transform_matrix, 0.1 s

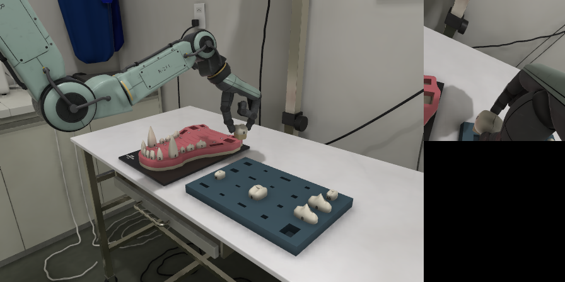R 669 46 896, -1 -1 -100, 98 -22 0, 18, tips 20 30 148, 20 80 150, 8 53 76, -13 51 68. Camera 138 -660 1209, 48 79 -38, 85 -53 -3
matrix: 0.221 0.975 -0.007 0.669 0.975 -0.221 -0.012 0.046 -0.013 -0.004 -1.000 0.896; gripper: 0.018; thumb: 0.020 0.030 0.148; index: 0.020 0.080 0.150; middle: 0.008 0.053 0.076; ring: -0.013 0.051 0.068

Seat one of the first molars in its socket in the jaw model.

matrix: 0.000 1.000 0.002 0.690 1.000 0.000 -0.002 0.104 -0.002 0.002 -1.000 0.896; gripper: 0.002; thumb: 0.020 0.039 0.147; index: 0.021 0.072 0.147; middle: 0.008 0.053 0.077; ring: -0.013 0.051 0.067
